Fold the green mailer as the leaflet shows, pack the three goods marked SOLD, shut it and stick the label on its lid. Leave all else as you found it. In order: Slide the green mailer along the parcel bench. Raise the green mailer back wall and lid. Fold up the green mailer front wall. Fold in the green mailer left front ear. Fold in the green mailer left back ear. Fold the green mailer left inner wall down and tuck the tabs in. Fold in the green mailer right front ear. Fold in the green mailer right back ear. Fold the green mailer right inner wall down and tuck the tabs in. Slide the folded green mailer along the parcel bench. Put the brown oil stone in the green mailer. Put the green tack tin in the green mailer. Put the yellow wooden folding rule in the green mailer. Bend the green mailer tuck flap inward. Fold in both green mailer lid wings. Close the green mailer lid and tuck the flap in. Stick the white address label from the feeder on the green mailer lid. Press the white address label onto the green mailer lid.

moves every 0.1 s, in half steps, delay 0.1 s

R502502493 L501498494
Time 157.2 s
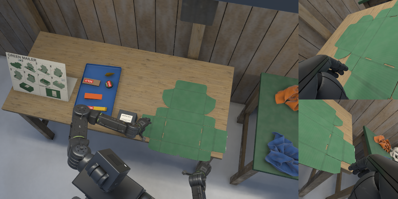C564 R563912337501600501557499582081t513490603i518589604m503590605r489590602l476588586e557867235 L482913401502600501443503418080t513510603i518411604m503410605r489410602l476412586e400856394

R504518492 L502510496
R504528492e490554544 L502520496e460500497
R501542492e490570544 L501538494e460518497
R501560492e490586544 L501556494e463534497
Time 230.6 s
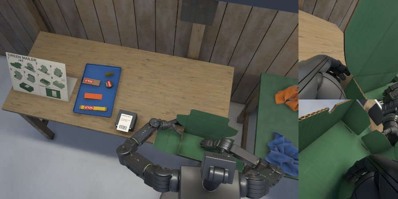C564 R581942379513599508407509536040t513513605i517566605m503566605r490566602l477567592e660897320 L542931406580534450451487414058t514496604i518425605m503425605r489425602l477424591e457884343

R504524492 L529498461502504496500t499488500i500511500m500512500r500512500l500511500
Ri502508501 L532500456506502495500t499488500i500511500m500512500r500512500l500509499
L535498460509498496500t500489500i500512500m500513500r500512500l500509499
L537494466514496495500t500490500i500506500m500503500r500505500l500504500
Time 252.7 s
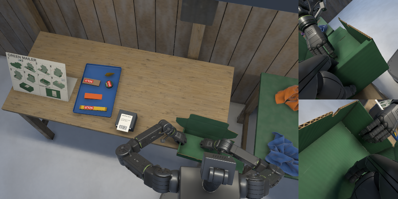C564 R580942378513599508407509536039t513513605i517565605m503566605r490566602l477567592e660898320 L536939385502600494404503529005t514462602i518445605m503443604r489444602l477444592e457884344

L512518489
Lt501482491l500501500
R506526498 Li500510497
hold
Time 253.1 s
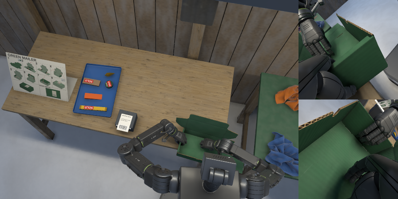C564 R581942378513599508407509536040t513513605i517566606m503566605r490566602l477567592e660898320 L536941385498600491404500528004t514462603i517445604m504444604r489444602l477444592e459884345

R506526498 Lt501482490
R506522498t500498500i502513500m500502500r500502500l500503500 Lt501486493i499508498
R508508497t500492500i502520498m500508500r500508500l500508500 L512510486t500495498i500503499m500501500r500501500
R506490498t500491500i502523497m500509500r500509500l500508499 L512504486t500501500i500499500m500499500r500499500l500499500
R503472498i502523497 L512490486t500501500i500499500l500498500
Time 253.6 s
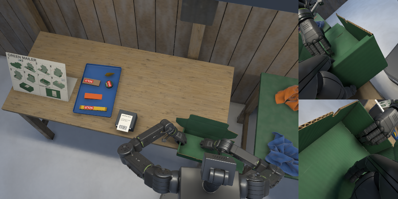C564 R581942378513599508407509536044t512511605i517567606m503568605r490569602l476571592e660898320 L536941386498600492404500528005t515462602i518445604m504444604r489444602l477444592e459884345

R508456494499502498500i501510498 L511472485500504500500t499502500i500498500m500498500r500498500l500497500
R544446475494518512500i499492501 L512446476508504497500t500502500i500498500m500497500r500497500l500497500
R586444454487534529500i499488502l500503499e559464445 L514418472519500496500t499508500i500494500m500494500r500494500l500494500
R621446436480548547500i499489502e579452395 L526392471523498498500t499519502i500489501m500488501r500489500l500491500
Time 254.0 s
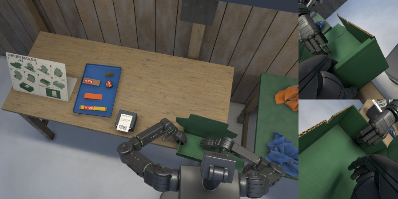C564 R582936378513599506408510538063t512504605i519585604m503575605r490575602l477573592e662896321 L536939386498600492404500528010t514465603i518442604m504442604r489442602l477442592e458883345

R638452431477552557500e586426377 L547384473524494502500t499519502i500491501m500491501r500492500
R633464445479554565500e577406392 L581416478525486511500t499514501i500496500m500496501r500497500
R620476464482554570500e559402422 L609466482528480514500i500501500m500501501
R598500455480554574500e527440425 L613534484522482513500t499503500m500503500
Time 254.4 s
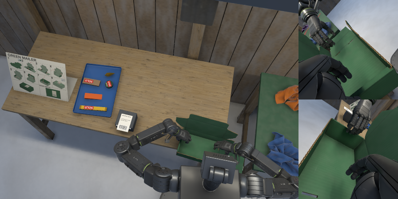C564 R600927368483598494421490560058t513504605i518575605m503575605r490575602l477575592e680881297 L541923384496600505403495523038t513483605i518433605m504432605r489433602l477433592e456878346

R579520442477556577500e483516406 L595584490
R565520443482554573500 L561606495
R557514443488554568500 L532606499
R553512431488552561500 L512592499
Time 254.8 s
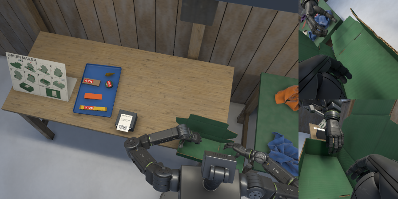C564 R610924366443582496449469580058t513504605i518575605m503575605r490575602l477575592e683871280 L557930384490599514402488514039t512486605i518434605m504434605r489434602l477433592e468886352

R545514420485550553500 L503576498
R539512414480548547500 L500552497
R532508412477546539500
R523500416474542536500
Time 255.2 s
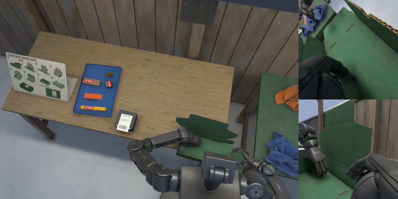C564 R617923357422562510483464592058t513504605i518575605m503575605r490575602l477575592e667880255 L558942385491599514402489514039t512487605i518435605m504434605r489434602l477433592e471890350

R514500418471540531500
R513500423471536531500 Li500498501
R515500429471532531500e477492475
R524502435473532535500e451516474 Li500497501
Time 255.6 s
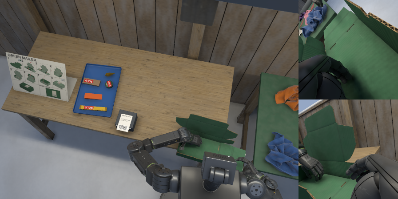C564 R620922344416550521511478597058t513504605i518575605m503575605r490575602l477575592e656875239 L559942385492599514402490514038t512487605i518436605m504434605r489434602l477433592e471891350

R529504441476530535500e436534480
R522506456483522527500e466534500 Li500496502
R515508474489512515500e509528518
Li500496501
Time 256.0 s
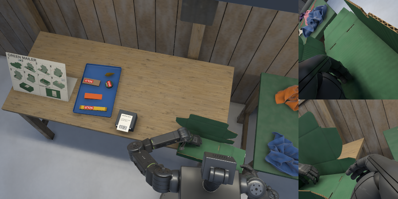C564 R624921335413538530530495595058t513504605i518575605m503575605r490575602l477575592e638875229 L559942385492599514402490514038t512487605i517436605m504434605r489434602l477433592e471891350

R505508494 Li501495501
hold
hold
Li500494501
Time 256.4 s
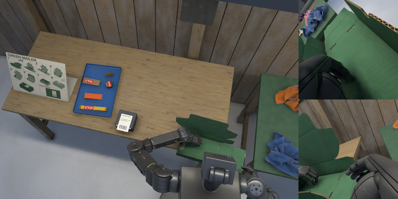C564 R624921335412537531533497595058t513504605i518575605m503575605r490575602l477575592e636875228 L559942385492599514402490514038t512487605i518437606m504434605r489434602l477433592e471891350

Li500493500
R505508494
hold
Li500493501
hold
Li500493501
Li500492501
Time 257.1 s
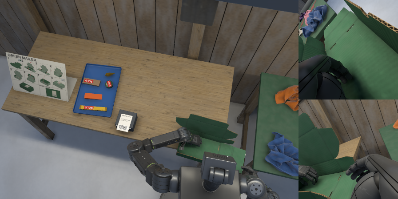C564 R624921334413537531532497595058t513504605i518575605m503575605r490575602l477575592e636875228 L559942385492599514402490514039t512487605i517436605m504434605r489434602l477433592e471891350

hold
L499518496
L499520496
hold
L498522497i501491501
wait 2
Li500490502
R502506496
hold
Li500489501
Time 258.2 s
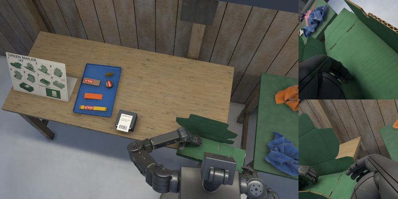C564 R624921334413537531532497595058t513504605i518575605m503575605r490575602l477575592e636875228 L559942385492599514401490514038t512487605i518436606m504434605r489434602l477433592e471891350

R500510493
R481530474 Li501488500
R461554454e495532514
R444572437 L499522496
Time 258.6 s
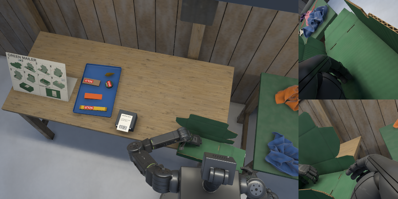C564 R622923333412537531532497595058t513504605i518575605m503575605r490575602l477575592e635875228 L559942385492599513401491514038t512487605i518436605m504434605r489434602l477433592e471891350

R437576435500500500500
R438560453 L499520496i500487501
R440540479
R440524499
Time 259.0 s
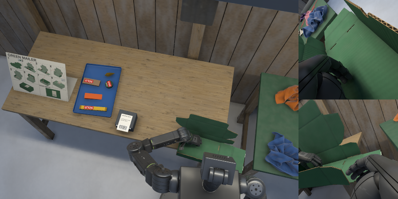C564 R612933324413537533534496594058t513504605i518575605m503575605r490575602l477575592e623877225 L558942385492599514401490514039t512487605i518435605m504434605r489434602l477433592e471891350

R440518509
R444514509497498502500 L499522496502500506500i501487500
R458512511e561534529
R489508533492500503500e598544545 Li501486500
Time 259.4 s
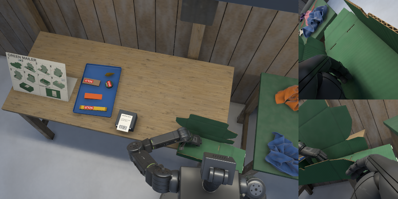C564 R602935326413537532533497594058t513504605i518575605m503575605r490575602l477575592e620878225 L558942385492599514402490514039t512487605i518436605m504434605r489434602l477433592e471891350

R518506559491500504500e633554563
R527504574492504503500e633564576
R522506573497506502500e618566582
R507508564498508501500e602562581
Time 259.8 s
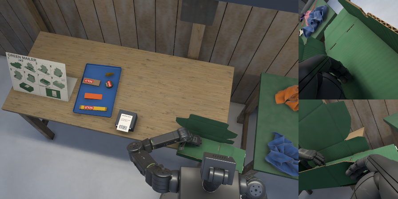C564 R603935336413537532534501594058t513504605i518575605m503574605r490575602l477575592e628882229 L558942385492599514402490514039t512487605i518436605m504434605r489434602l477433592e471891350

R494508556501508502500e607556585
R482508550500508503500e616548591 L499520496i500486501
R472506546500508503500e622544599 Li500485501
R460506540500510503500i500503500e616544604
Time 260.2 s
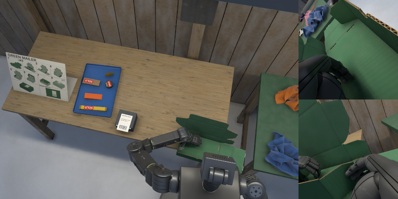C564 R602934346414537536539501592057t513504605i518573606m503575605r490575602l477575592e635887235 L558942385492599514402490514039t512487605i518435605m504434605r489434602l477433592e471891350

R450506534501512504500
R460506520502510503500
Li501485500
hold
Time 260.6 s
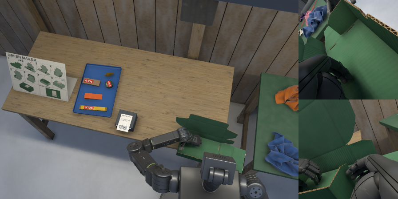C564 R596934353417538541545501589058t513504605i518575606m503575605r490575602l477575592e639891240 L558942385492599514402490514039t512487605i518435606m504434605r489434602l477433592e471891350

Ri500501499
Li500485499
R498508494
hold
R495508494t500505500i500493501m500494500r500495500l500495500
R487506492t500511500i500487501m500489500r500489500l500490500
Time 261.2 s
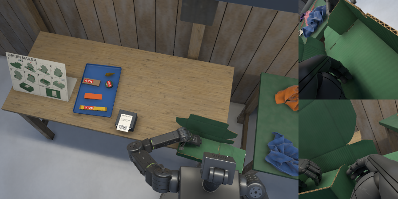C564 R595934353418538542545501589059t513504605i517576605m503575605r490575602l477575592e639892240 L558942385492599514402490514039t512487605i518435605m504434605r489434602l477433592e471891349

R481506494504496505500t500511500i500487501m500488500r500488500l499490500
R476506498504494505500t500511500i500488500m500488500r500488500e591532594
R473506500502492506500t500510500i500491500l499494499e599532604 Li500485501
R473506500501492504500t500498500m500495500r500494500l500498499e601532610
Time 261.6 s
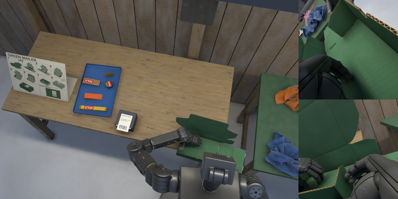C564 R593934353417538541545500590036t512514605i517564606m503562605r490563602l477564592e640892241 L558942385492599514402490514039t512487605i518435604m504434605r489434602l477433592e471891350

R473506500499490506500t501504499i500496499m500499500r500494500l500495500
R473506500499490506500t502518495i500491497m500497498l500496500
R475506496499492506500t501512497i500495498m500499499 Li501484500
R477506492499492506500t501510498i500495499m500497499r500497500l500495500
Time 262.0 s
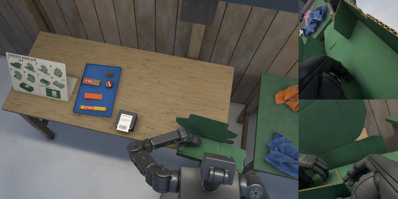C564 R589934354415538537540501591026t512518604i517557605m503557605r490555602l476558592e648893247 L558942385492599514402490514039t512487605i518435605m504434605r489434602l477433592e471891350

R478506491t502507499i500495499
R480506490500494503500t502508499m500497500
R483506487501496504500t502509498i500496499m500497500r500498500l501498500
R488506487t502509498i500495499m500497500r500498500l501498500
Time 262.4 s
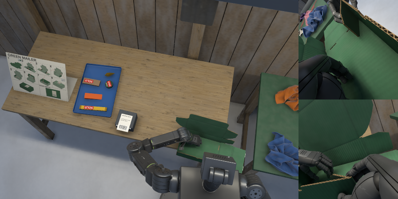C564 R586934354414538534537502593016t512524603i517552604m503554604r490552602l476554592e651894250 L558942385492599514402490514039t512487605i518435605m504434605r489434602l477433592e471891350

R488506487t502510498i500495500m500497500r500497500l500498500
R482506489t502510497i500494499m500497499l500498500
R481506491t502511497i500494499m500496499r500497500l500497500
R485506493t502507499i500497500m500497500r500497500l500497500
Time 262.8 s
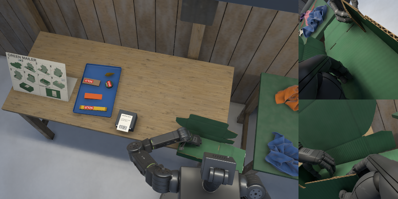C564 R584934353413538533536502593007t512530602i517547603m503550604r490549602l477551592e651894251 L558942385492599514402490514039t512487605i518435605m504434605r489434602l477433592e471891350

Rt501501501i500499500m500500501
Rt502499501i500501500
Rt501498500
Rt501499501i500499501m500499501l500498500 Li500483500
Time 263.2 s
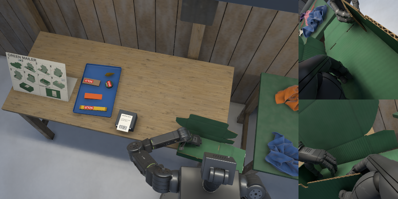C564 R582934353413538533536502593007t512529603i517548604m503549604r490548603l477548592e651895251 L558942385492599514402490514039t512487605i518435605m504434605r489434602l477433592e471891350

R500504490i500499500m500499500
R512504489502500503500t500501500i500499500m500499500r500499500l500499500 Li500484500
R523504488505500504500t500500499i500501499m500501499r500501500l500502500
R533502491505502504500t500499499i500502499m500502499r500501500
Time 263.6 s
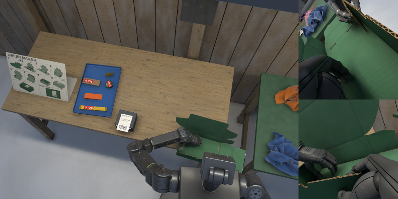C564 R583935353413538533536502593008t513528604i517549605m503549605r489548603l476547592e651895251 L558942385492599514402490514039t512487605i518434605m504434605r489434602l477433592e471891350

R536502491504504505500t500498500i500503500m500503500r500502500l500504500
R534504492504508505500t500498500i500503500m500503500r500503500l500504500 L502518496
R532504494504510505500t500495500i500506500m500507500r500507500l500506500 L502520496
R531504492502512503500t499488500i500513500m500513500r500514499l500512500
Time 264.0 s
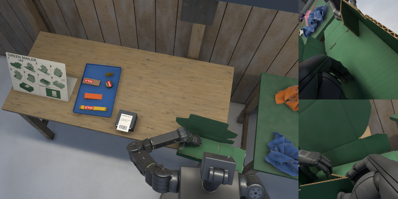C564 R588934353414538535538501593015t513524604i517553605m503552604r489550603l477551592e648893246 L558942385492599514402490514039t512487605i518434605m504434605r489434602l477433592e471891350

R532504489501512504500t499480500i500521500m500515501r500518499l500517501
R535506487501506504500t500480500i500519500m500516501r500519499l499520500
R538506484t500490500i500510500m500512500r500512500l500513499
R546508478502494503500m500507500r500507500
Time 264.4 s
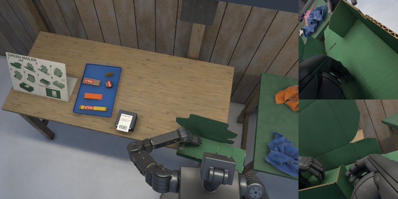C564 R594934352416538540544501590051t512506604i517572605m503568605r489569602l476569593e643891241 L558942385492599514402490514039t512487605i518434605m504434605r489434602l477433592e471891350

R558506475501490502500l501503499e569498546
R589502482497492492500e615476565 Li500485500
R612498504491494482500e664454595
R613496546485494473500
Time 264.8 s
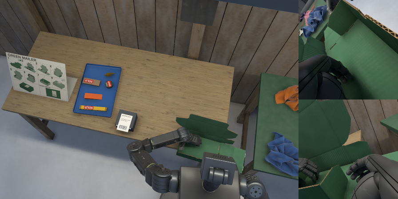C564 R603934349416539537541500591059t512503604i517575605m503575605r489575602l477576591e644887239 L558942385492599514402490514039t512487605i518434605m504434605r489434602l477433592e471891350

R597504578480494473500
R588512596480496480500
R592514609486498488500
R592510621496500505500 L499522496
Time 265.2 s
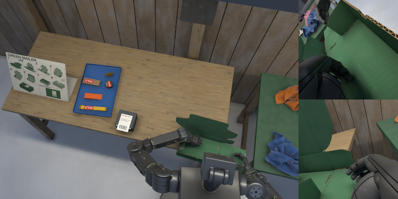C564 R620935360421554530538504593059t512503604i517575605m503575605r489575602l477577591e672876257 L558942385492599514402490514039t512487605i518435605m504434605r489434602l477433592e471891350

R580516620501500522500e529540657
R561518624506502532500e497570648 L501520494
R534520624509500536500 L501518494
R497514601509500526500
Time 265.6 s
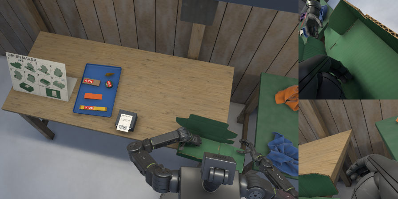C564 R631936383418549529536506593059t512503604i517575605m503575605r489575602l477577591e678880277 L558942385492599514401490514039t512487605i518434605m504434605r489434602l477433592e471891349

R461512566505500516500
R437512529
R434516501500500503500
R447512465506496501500 Li499487501
